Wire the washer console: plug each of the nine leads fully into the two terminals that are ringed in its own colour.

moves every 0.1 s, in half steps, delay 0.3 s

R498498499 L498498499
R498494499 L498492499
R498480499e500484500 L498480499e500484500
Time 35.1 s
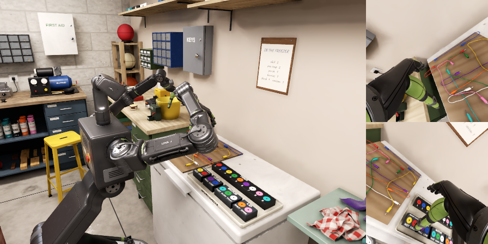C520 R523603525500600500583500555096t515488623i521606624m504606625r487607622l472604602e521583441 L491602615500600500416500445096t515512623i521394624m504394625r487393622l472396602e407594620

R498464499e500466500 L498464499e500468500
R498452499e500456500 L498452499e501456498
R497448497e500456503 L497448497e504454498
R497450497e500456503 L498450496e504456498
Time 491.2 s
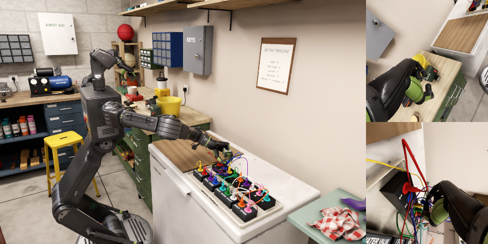C520 R561647511544561434586494551001t518534607i519556609m506544565r490542557l478542552e489584468 L402576677500600502400500500011t518472606i517434608m506457574r490460566l479461559e328583675

R500512494
R498512496t500504498i500495497l501499501
R500510497
R498508499
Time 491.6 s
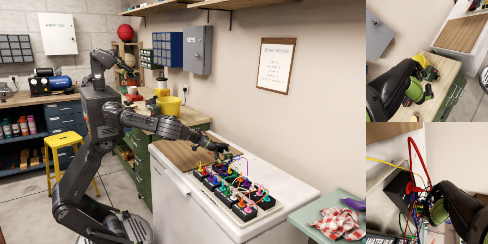C520 R561649511543561434586494551001t518534607i519556609m506544565r490542557l478542552e489585468 L401576677500600502400500500011t518472606i517434608m506457574r490460566l479461559e328583675

R498506499
hold
hold
R498500499
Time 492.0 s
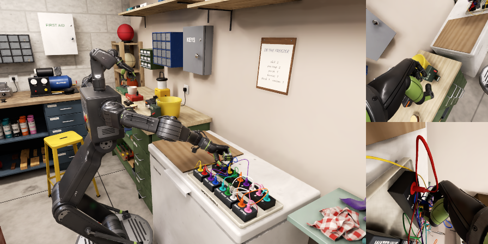C520 R561652511544561434586494551002t518534607i518556609m506544565r490542558l479541553e489586468 L401576677500600502400500500011t518472606i517434608m506457574r490460566l479461559e328583675

Ri501495497
hold
Rt500505497i501494497l500500499
Rt500504498i501495498
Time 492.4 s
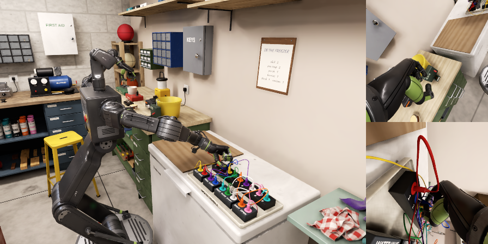C520 R561652511544561434586494551001t517534607i518556609m506544565r490542558l479541553e489586469 L401576677500600502400500500011t518472606i517434608m506457574r490460566l479461559e328583675

R498498496t500505497i501494497
Rt500504498i501495497m500500499l500501500
R500498494
R497498495m500500501
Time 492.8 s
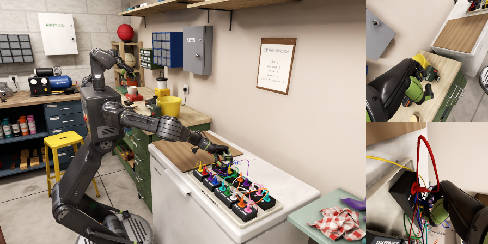C520 R561652511544561434586494551001t517534607i518556609m506544565r490542558l478541552e489586469 L401576677500600502400500500011t518472606i517434608m506457574r490460566l479461559e328583675

R493498496m500500501l501500500
R489498501
R487498502
R486498504
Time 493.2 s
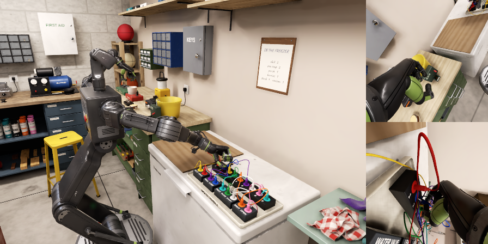C520 R560652510544561434586494551001t517534607i518556609m506544565r490542557l478542552e489586468 L401576677500600502400500500011t518472606i517434608m506457574r490460566l479461559e328583675

R486498504
R487498502
R487498502
R486500504
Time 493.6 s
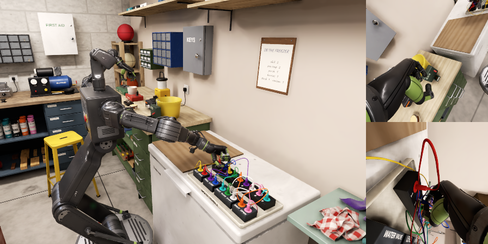C520 R557652511544561434586494551001t517534607i518556609m506544565r490542558l479541552e489586467 L401576677500600502400500500011t518472606i517434608m506457574r490460566l479461559e328583675

R487500502
R492498501
R498496499
R504494498
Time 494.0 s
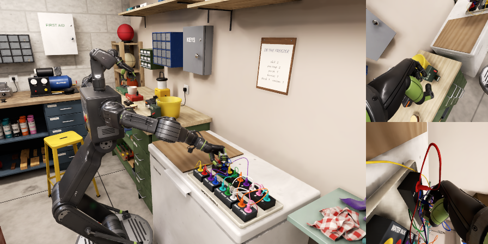C520 R555652511544561434586494551001t517534607i518556609m506544565r490542558l479541552e488586467 L401576677500600502400500500011t518472606i517434608m506457574r490460566l479461559e328583675

R510490498
R513486498
R520486499
R523486498
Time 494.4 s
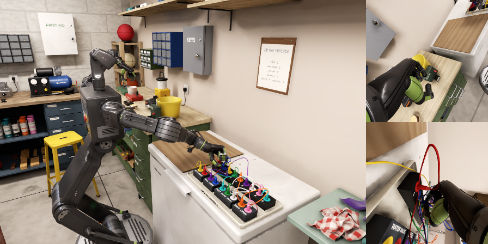C520 R555651511543561434586494551001t517534607i518556609m506544565r490542558l479541552e488586467 L401576677500600502400500500011t518472606i517434608m506457574r490460566l479461559e328583675

R517490496
R508494494
R504496493501500498500e496494499
Re500494500
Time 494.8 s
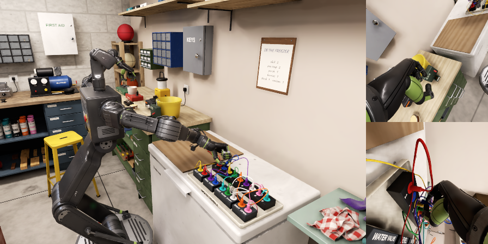C520 R559649511543561434586494551001t517534607i518556609m506544565r490542558l479541552e489586467 L401576677500600502400500500011t518472606i517434608m506457574r490460566l479461559e328583675

hold
hold
hold
hold
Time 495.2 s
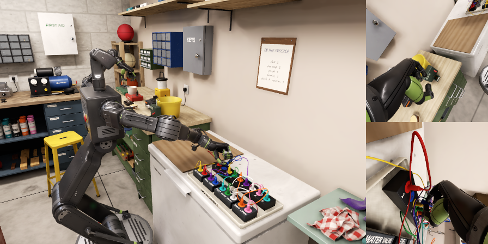C520 R560648510544562434586494551001t517534607i518556609m506544565r490542558l479541552e489585467 L401576677500600502400500500011t518472606i517434608m506457574r490460566l479461559e328583675

hold
R490504505
R485510511
R488512508
R496510502
R503508497
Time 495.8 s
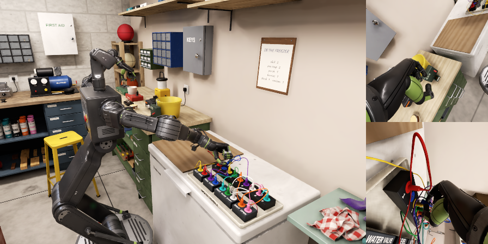C520 R560649511544562434586494551001t517534607i518556609m506544565r490542558l479541552e489585468 L401576677500600502400500500011t518472606i517434608m506457574r490460566l479461559e328583675

R508506494
R508506494
R505506497
R502502501
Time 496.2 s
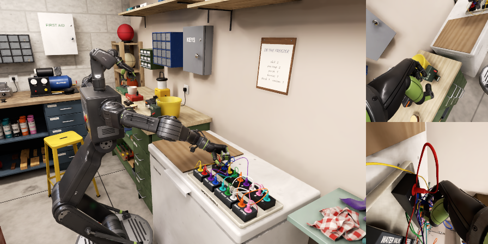C520 R559651512544561434586494551001t517534607i518556609m506544565r490542558l479541552e490586469 L401576677500600502400500500011t518472606i517434608m506457574r490460566l479461559e328583675

R497498503
R493496508
R491494513
R490496515t501505498i501494497
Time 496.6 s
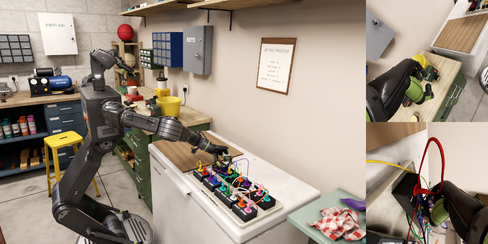C520 R560653512544561434586494551001t517534607i518556609m506544565r490542558l479541552e490586469 L401576677500600502400500500011t518472606i517434608m506457574r490460566l479461559e328583675

R488498514m500500499
R491500511t501506497i501493496r500501499
R495502506t502507497i502492496m500501499l500500499
Rt502508496i502491495m500501499
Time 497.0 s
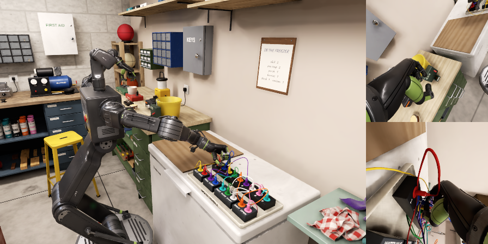C520 R559652514544561434586493551001t517534607i518556609m506544565r490542558l479541552e491586470 L401576677500600502400500500011t518472606i517434608m506457574r490460566l479461559e328583675

Rt502509496r500500499
Rm500500499
hold
hold
